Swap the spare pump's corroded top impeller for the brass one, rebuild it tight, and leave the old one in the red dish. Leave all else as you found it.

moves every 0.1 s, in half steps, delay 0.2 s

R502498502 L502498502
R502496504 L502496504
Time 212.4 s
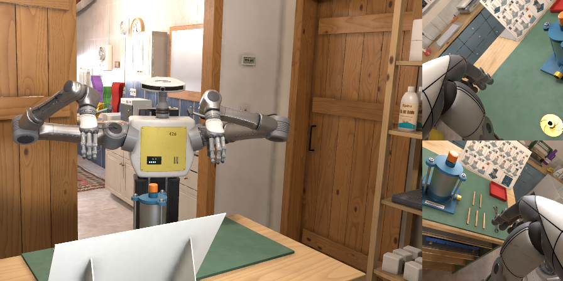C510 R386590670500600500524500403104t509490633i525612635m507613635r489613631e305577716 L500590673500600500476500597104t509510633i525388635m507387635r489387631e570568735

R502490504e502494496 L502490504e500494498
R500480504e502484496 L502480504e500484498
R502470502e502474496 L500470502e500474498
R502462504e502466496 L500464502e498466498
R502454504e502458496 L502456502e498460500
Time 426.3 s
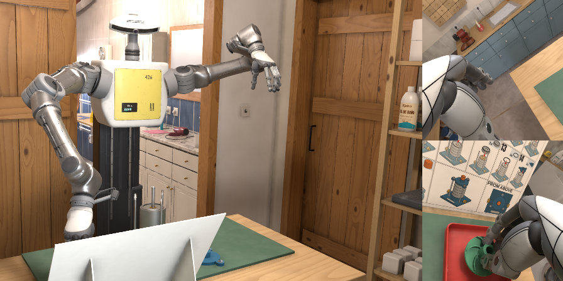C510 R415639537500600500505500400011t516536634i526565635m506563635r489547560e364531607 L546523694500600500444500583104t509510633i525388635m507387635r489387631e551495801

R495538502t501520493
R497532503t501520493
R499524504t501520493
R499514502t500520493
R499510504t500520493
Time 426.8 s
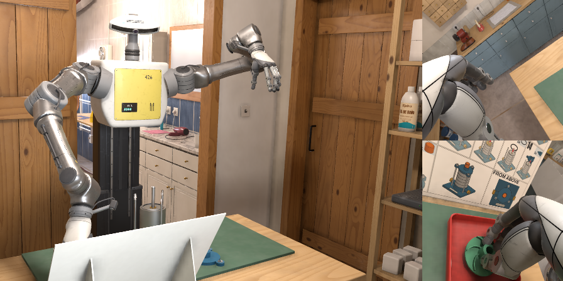C510 R414648538500600500505500400011t516536634i526565635m506563635r489547560e366538608 L546523694500600500444500583104t509510633i525388635m507387635r489387631e551495801

R497506503t500520493
R499502504t500520493
Rt500520493
Rt500520493
Rt500520493
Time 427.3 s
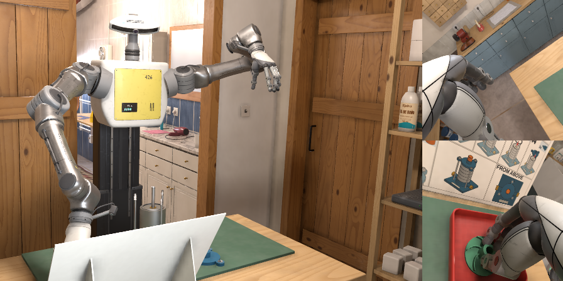C510 R414651537500600500505500400011t516536634i526565635m506563635r489547560e367541608 L546523695500600500444500583104t509510633i525388635m507387635r489387631e551495801

Rt500510497i499493498m500496498
R499498504500498500500t500501500i500499500m500499500
Rt500499500i500501500m500501500
hold
Rt500500499i499501500m500501500
Rt500499500i500501500m500501500
R497486503t499496500i500505500m500506500
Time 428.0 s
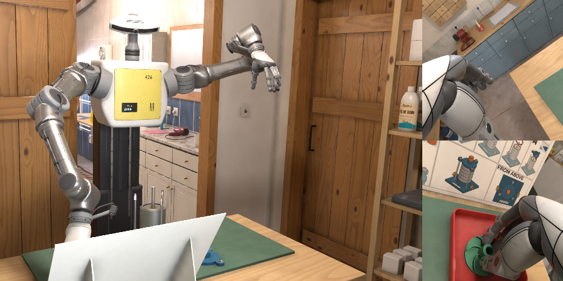C510 R414651537500600500506500400016t516534634i526567636m506564635r489547560e367541608 L546523695500600500444500583104t509510633i525388635m507387635r489387631e551495801

R497464503t499492500i500509499m500511500r500498505
R503438510t498490500i499511500m500513500
R512422526m500510500r500499506
R521414542i500504500r500499506
R532418560r500499505
R539422571r500498504e500430500
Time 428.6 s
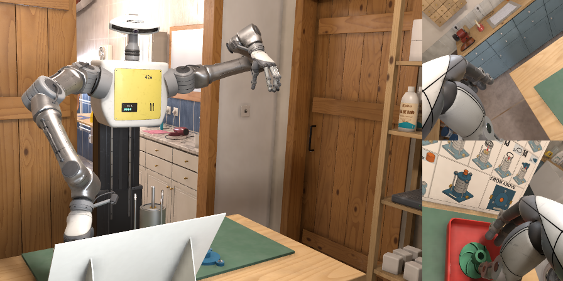C510 R415640539500600500506500400037t514524634i525578636m506577635r489545565e364531607 L546523694500600500444500583104t509510633i525388635m507387635r489387631e551495801

R539424575
R541424576
R539424575
R542424574
R540426573
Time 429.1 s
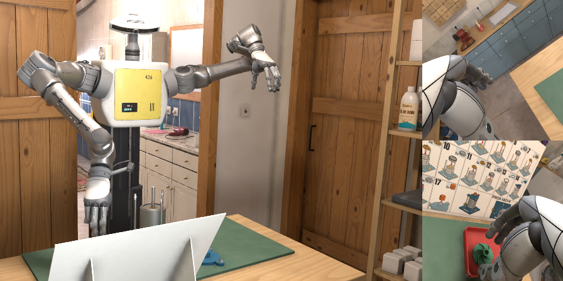C510 R424620556501600499506499400041t514522634i526579635m506579635r489543571e361512607 L546523695500600500444500583104t509510633i525388635m507387635r489387631e551495801

R542432579
R545440584
R549452589
R552464593e556476505
R555478596
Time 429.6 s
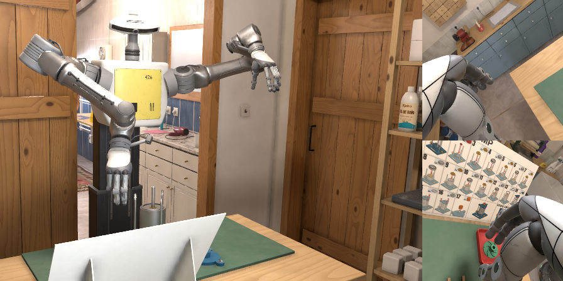C510 R435602575501600499506499400041t514522634i526579635m506579635r489543571e363500608 L546523695500600500444500583104t509510633i525388635m507387635r489387631e551495801

R554490598
R554496600
R554498598
R553500597
R553500597
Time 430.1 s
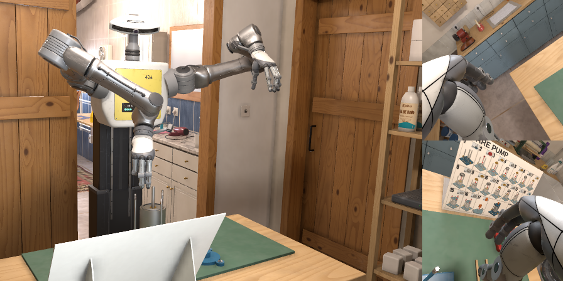C510 R450597600500600500506500400041t514522634i526579635m506579635r489543571e378497610 L547523695500600500444500583104t509510633i525388635m507387635r489387631e551495801

R553498597
R553500597e592508528
R551500596
R551500596
R551506595
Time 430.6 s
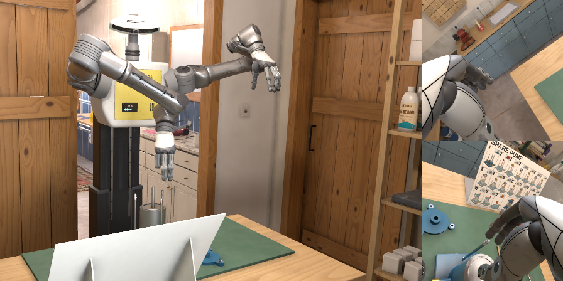C510 R464597625500600500506500400041t514522634i526579635m506579635r489543571e401499615 L547523695500600500444500583104t509510633i525388635m507387635r489387631e551495801

R550518592
R546538586
R539558575
R531576562
R524590547
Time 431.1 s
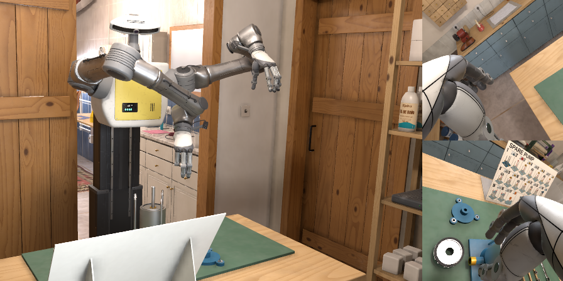C510 R477600647500600500506500400041t514522634i526579635m506579635r489543571e423505626 L547523695500600500444500583104t509510633i525388635m507387635r489387631e551496801

R518598538
R515602535
R514594533
R512584527
R510566520
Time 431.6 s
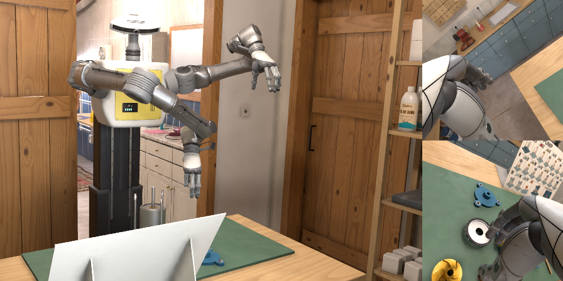C510 R486625662499600500506500400041t514522634i526579635m506579635r489543571e437525636 L546523695500600500444500583104t509510633i525388635m507387635r489387631e551496800

R505546515
R501524509
hold
hold
R498498499
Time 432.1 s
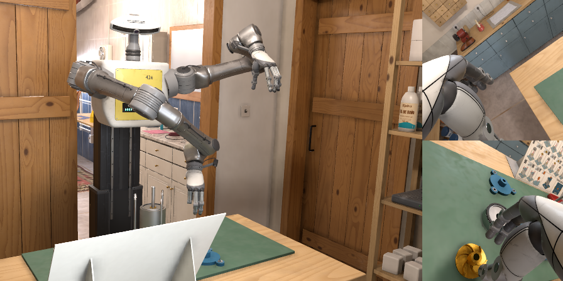C510 R489640667499600500506500400041t514522634i526579635m506579635r489543571e441538643 L547523695500600500444500583104t509510633i525388635m507387635r489387631e551496800

R498498499500502500500
hold
hold
hold
hold
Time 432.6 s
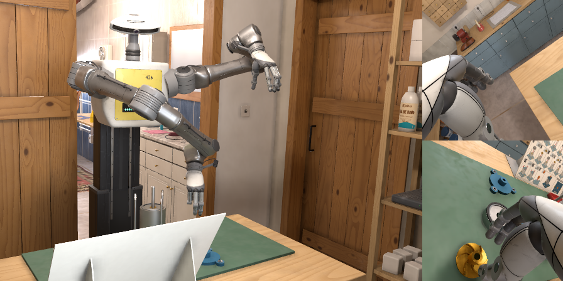C510 R489641667500600500505500400041t514522634i526579635m506579635r489543571e441538643 L546523695500600500444500583104t509510633i525388635m507387635r489387631e551496800

R494498498
hold
hold
hold
R497516497
R498532493
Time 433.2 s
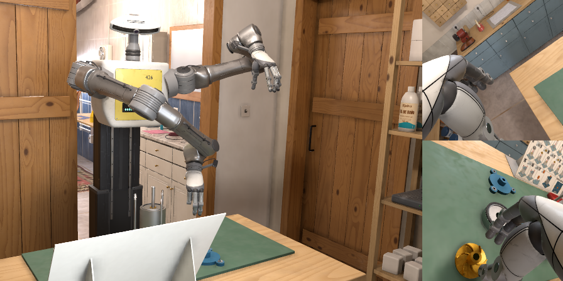C510 R488641666500600500505500400041t514522634i526579635m506579635r489543571e441538643 L546523695500600500444500583104t509510633i525388635m507387635r489387631e551496800

R498540495
R496536499
R496528501
R496518501
R497512501
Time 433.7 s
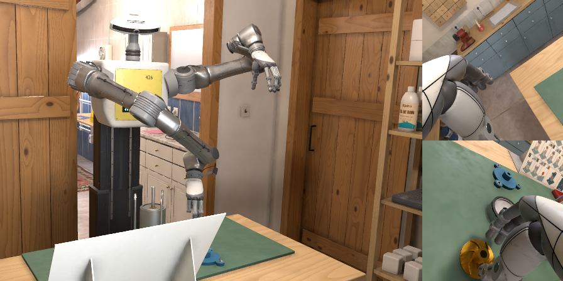C510 R488649665499600500505500400041t514522634i526579635m506579635r489543571e440543645 L547523695500600500444500583104t509510633i525388635m507387635r489387631e551496800

R497508501
R497504501
hold
hold
hold
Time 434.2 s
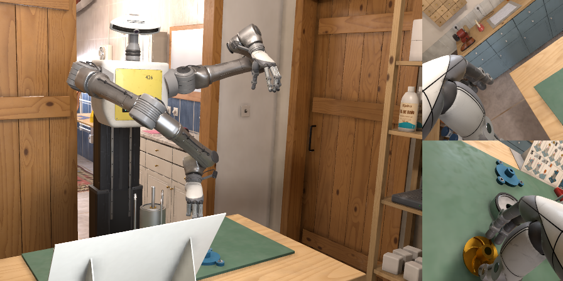C510 R488652665500600500505500400041t514522634i526579635m506579635r489543571e440546646 L547523695500600500444500583104t509510633i525388635m507387635r489387631e551496800

Rt501504500i500497500m501497500
R497498501t501506500i500495500m501495500
R499498502
Rt501505500i500495500m500495500
Rt501504500i500495500m500495500
Rt501504500i500495500m500495500
Rt501504500i500495500m500495500
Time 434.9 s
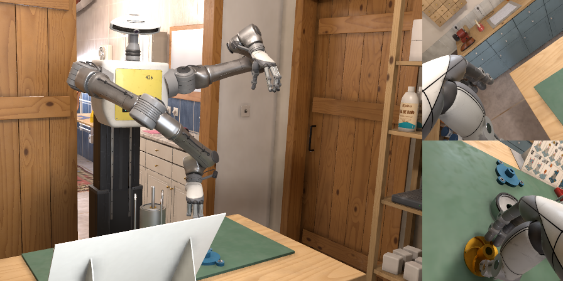C510 R488652666500600500505500400028t515529634i526573635m507573635r489543571e441546646 L547523695500600500444500583104t509510633i525388635m507387635r489387631e551496800

Rt501504500i500495500m500495500
Rt501504500i500495500m500495500
Rt500499500i500495500m500495500
Rt500499500i500499500m500495500
Rm500495500
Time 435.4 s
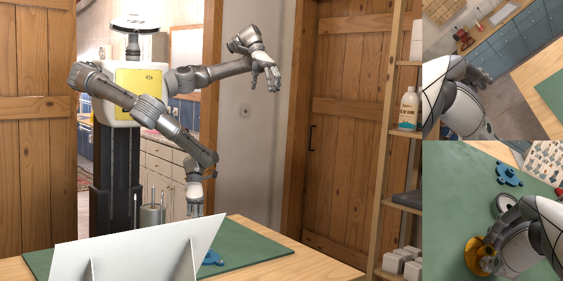C510 R488652666500600500505500400016t516533635i526566636m507565635r489543571e441546646 L547523695500600500444500583104t509510633i525388635m507387635r489387631e551496800

Rm500495500
Rt501506499i499496499m499498499
Rt501512497i499493498m499497497r500501498
Rt501515496i499492498m499496497r500500497
Rt501515495m500494497r500500497
Rt501515495i498491497r500500497
Rt501515496r500500497
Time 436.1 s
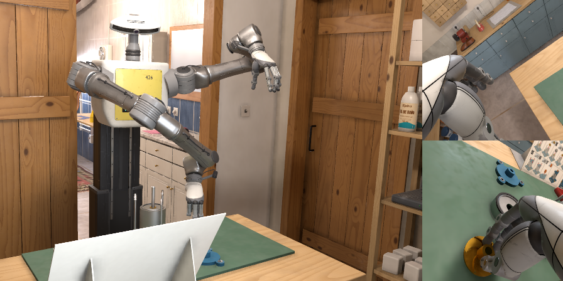C510 R488652666500600500505500400013t516534634i526565636m506561635r489544569e441546646 L547523695500600500444500583104t509510633i525388635m507387635r489387631e551496800

Rt501514496r500500497
Rt501515496r500501497
Rt501515495r500501497
R497496501t501515495r500501497
R497492501t501515495r500501497
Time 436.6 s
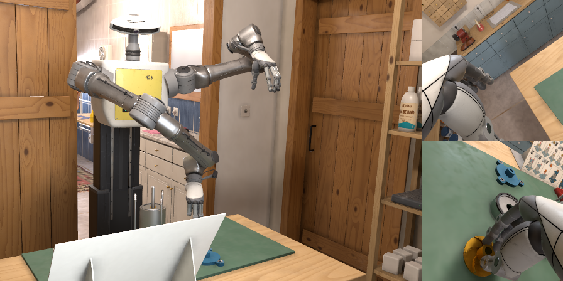C510 R488652666500600500505500400012t516534634i526564636m507561635r489544564e441546646 L547523695500600500444500583104t509510633i525388635m507387635r489387631e551496800

R496488499t500515496
R496476499t500515496r500501499
R496460499t500515496m499495498r500501499
R493436495t500515495
R487416489t500517495i498490497
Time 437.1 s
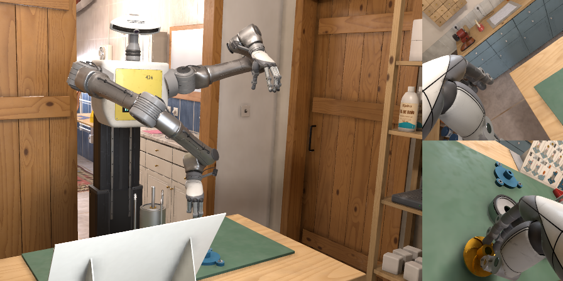C510 R488649665500600500505500400012t516534634i526564636m507561635r489546561e441544645 L547523695500600500444500583104t509510633i525388635m507387635r489387631e551496800

R483402481t501519494i498489496m500494497
R478396477500500500500t501521493i498488496m500493497
R475392474t501520493
R475392474t500520493
R475394470t500520493i498487495e458422462
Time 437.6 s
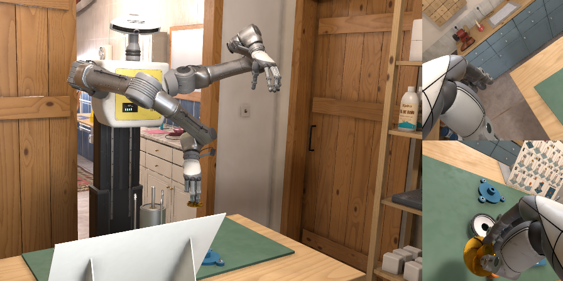C510 R485626661500600500505500400012t516535634i526565636m506561635r489546560e438527637 L547523695500600500444500583104t509510633i525388635m507387635r489387631e551496800

R470398466t500520493e453426464
R461408454t500520493i497487495e442430460
R449422441t500520493
R440446430t500520493
R431468420t500520493
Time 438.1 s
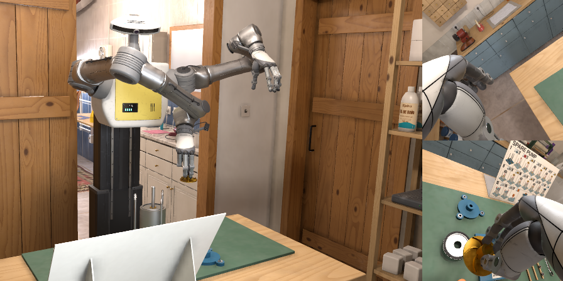C510 R477601652500600500505500400011t516535634i527565636m506560635r489546560e426506627 L547523695500600500444500583104t509510633i525388635m507387635r489387631e551496800

R428484415t500519493
R428494415t500519493
R432498417t499519493
R436498424t499519493m500494497
R447506441t499519493
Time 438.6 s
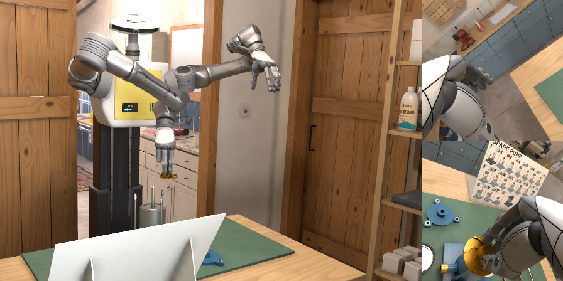C510 R462595633500600500505500400011t516535634i526565636m506560635r489546560e403497616 L546523695500600500444500583104t509510633i525388635m507387635r489387631e551496801

R466518465t499519493
R483520483t499519493i497486495
R494510494t499519494
Rt499519494
Rt499519494m500495498
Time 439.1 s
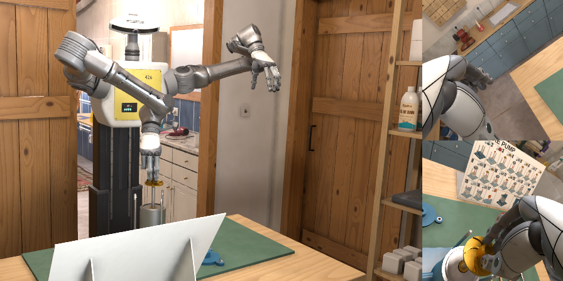C510 R451598619500600500505500400011t516535634i526565636m506560634r489546560e388497611 L546523695500600500444500583104t509510633i525388635m507387635r489387631e551495801

R497498503t499520493
Rt499520493
Rt498520493
Rt498519493
Rt498519494
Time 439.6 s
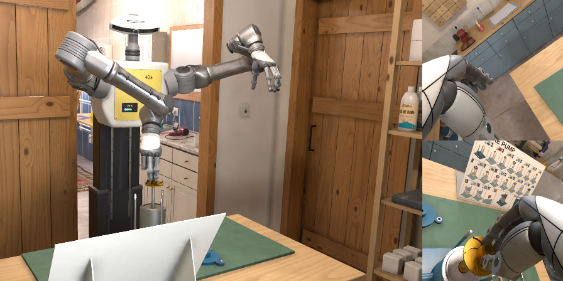C510 R451599619500600500505500400011t516535634i526565636m507560635r489546560e388498611 L546523695500600500444500583104t509510633i525388635m507387635r489387631e551495801

R497498503t498519494
Rt498519494
Rt498520493
Rt498520493
R494500500t498519493
R494504500t497519493
R494506500t497519493
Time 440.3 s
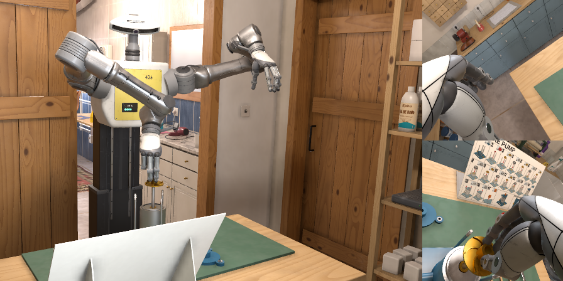C510 R451599619500600500505500400011t516535634i526565636m507560635r489546560e388498611 L546523695500600500444500583104t509510633i525388635m507387635r489387631e551495801

R496506501t497519494
R496506501t497519494
R496506501t497519494
R496506501t497519493
R497506501t497519493
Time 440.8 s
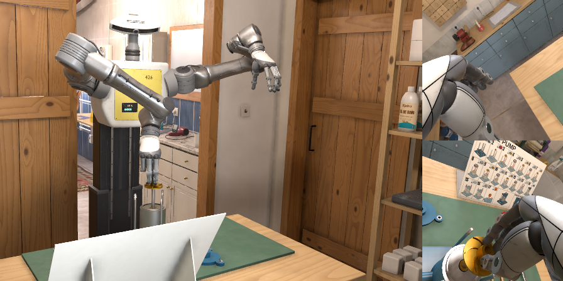C510 R451601619500600500505500400011t516535634i526565636m507560635r489546560e388499611 L547523695500600500444500583104t509510633i525388635m507387635r489387631e551495801

R497506501t497519493
R497504501t497519494m500495498
Rt496519494
Rt496519494
Rt496519493
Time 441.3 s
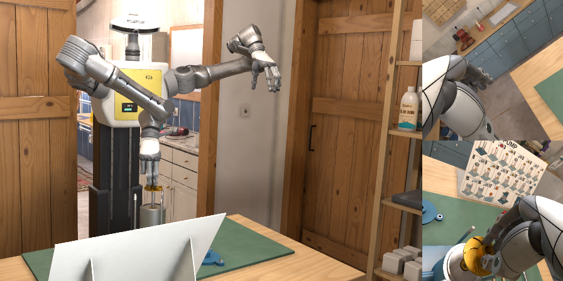C510 R451603619500600500505500400011t516535634i526565636m507560635r489546560e389501611 L547523695500600500444500583104t509510633i525388635m507387635r489387631e551495801

Rt496519493
R496502501t496519493
R496516501t496519493
R497530501t496519494
R497540501t496519494
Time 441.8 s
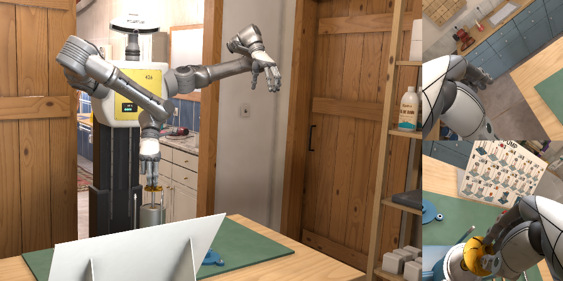C510 R451603619500600500505500400011t516535634i526565636m507560635r489546560e389501611 L547523695500600500444500583104t509510633i525388635m507387635r489387631e551495801

R498542499t496519493
R496542501t496520493m500496498
R496540501t495520493
R496530501t495520493
R497522501t495519493
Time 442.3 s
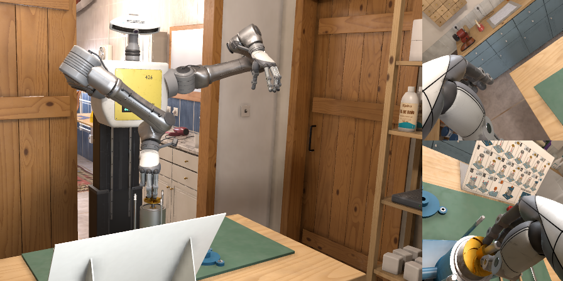C510 R451614619500600500505500400011t516535634i526564636m507560635r489546560e392508610 L547523695500600500444500583104t509510633i525388635m507387635r489387631e551496801

R497514501t495520493
R497510501t495519493
Rt495519493
Rt495519493
Rt495519494
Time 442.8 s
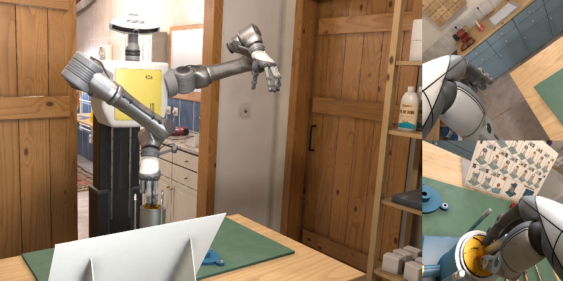C510 R451619619500600500505500400011t516535634i526564636m507560635r489546560e393513610 L546523695500600500444500583104t509510633i525388635m507387635r489387631e551495801

R496502499t495519494
Rt496515495i498489496m500497499
Rt498505499i499497499m500499500
Rt500500499i500501500m500501500
R497502501500498500500t500499500i500501500
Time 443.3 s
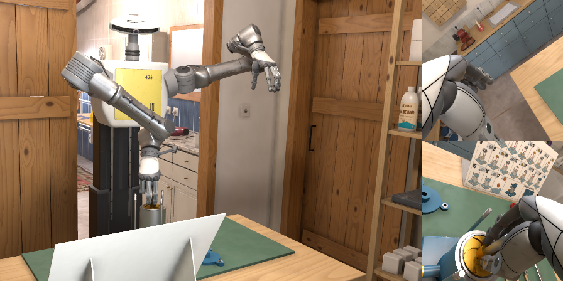C510 R451619619500600500505500400012t516534634i526564635m507560634r489546560e393513610 L546523695500600500444500583104t509510633i525388635m507387635r489387631e551496801

Ri500501500m500501500
Ri500501500m500502500
R497496501t500498500i500504500m500504500
R496478501t499494500i500509500m500510500r500499503
R496454501t498490500i500511500m500513501r500498506e493462502
R497428501500498500500t498489500i500511500m500514501r500498508
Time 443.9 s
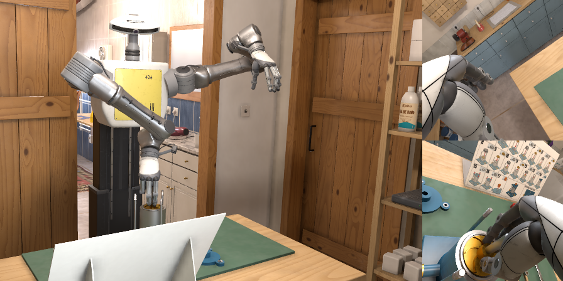C510 R451619619500600500506500400017t516532634i526567636m507563635r489546560e393513610 L546523695500600500444500583104t509510633i525388635m507387635r489387631e551496801

R501412503500494500500t498489500i500510500m500513501r500498507
R523416512500492500500t498490500i500510500m500512500r500499505
R550432522500490500500t498489500i500510500m500511500r500500503
R575462533500490500500t498489500i500511500m500511500
R593486537500490500500t498489500i500511500m500511500r500500501
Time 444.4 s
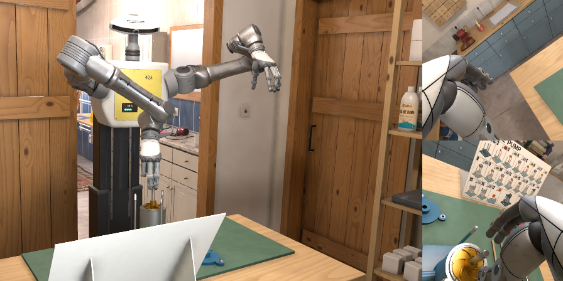C510 R452602620500600500509499400050t513517634i525583636m507583636r489543569e390500611 L546523695500600500444500583104t509510633i525388635m507387635r489387631e551496801

R598504541500490500500t498489500i500511500m500511500
R596516540501490498500t498489500i500511500m500511500
R580540537501488498500t498489500i500511500m500511500
R564566529501488498500t498490498m500511499
R538588518501490498500t499494499i500508499m500509500
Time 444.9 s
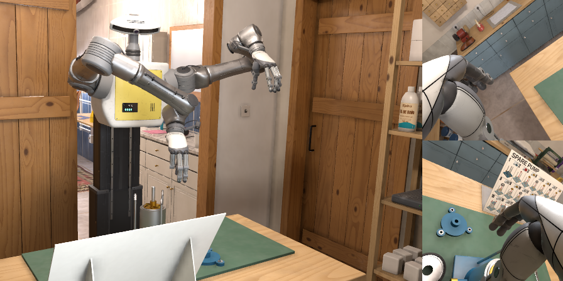C510 R476599629499600500518500402084t510500634i526601636m507600636r489543571e409501618 L547523695500600500444500583104t509510633i525388635m507387635r489387631e551496801

R516602508499490497500
R501608503499490497500t500499500
R496608501501490498500
R496596501501490498500
R494582500499492497500
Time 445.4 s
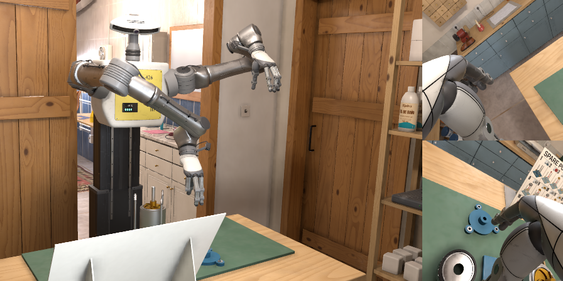C510 R486621634499600500528500404104t509490633i526613635m507613636r489543571e420518622 L546523695500600500444500583104t509510633i525388635m507387635r489387631e551496800

R494560500499494497500
R496540501
R496520501
hold
hold
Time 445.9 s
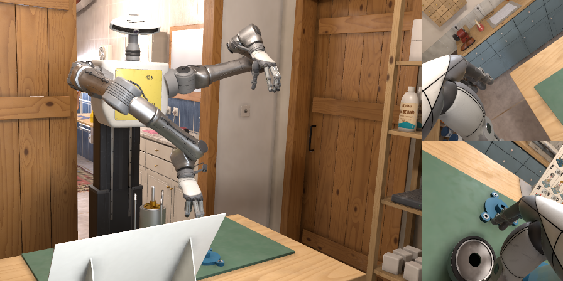C510 R486640634500600500534500406104t509490633i526613635m507613636r489543571e422532624 L547523695500600500444500583104t509510633i525388635m507387635r489387631e551496801

hold
hold
hold
R496496499
hold
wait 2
